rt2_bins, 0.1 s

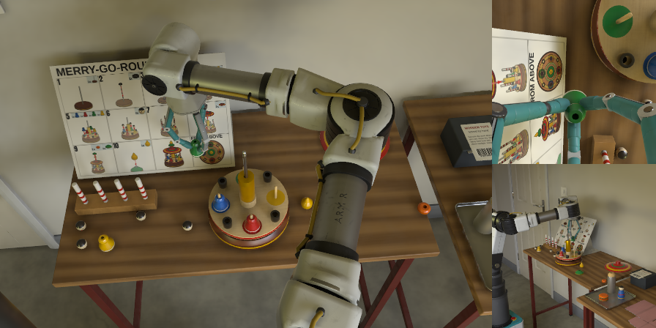R 643 -116 135, 0 0 -100, -83 56 0, 14, tips 0 -12 198, 12 7 199, -12 7 199. Base. Camera -40 -152 979, 58 -7 -81, -18 -98 -4

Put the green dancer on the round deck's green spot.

0 118 113 131 127 129 131 254 128 128 128 128 128 128 128 128 128 128 128 128
